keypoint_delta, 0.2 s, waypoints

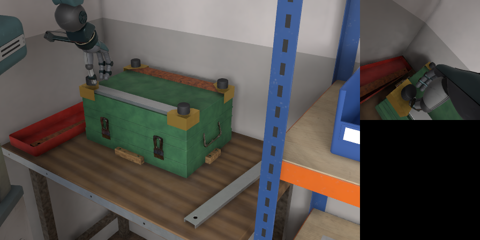R -245 430 1112, 0 100 0, 38 0 93, 31, tips 15 24 125, 21 70 126, 4 70 125. Base. Camera 634, 0 46 89, 100 1 0

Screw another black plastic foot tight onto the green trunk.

R481500502506501512493501489t500512496i500493498m500497499 B500500500
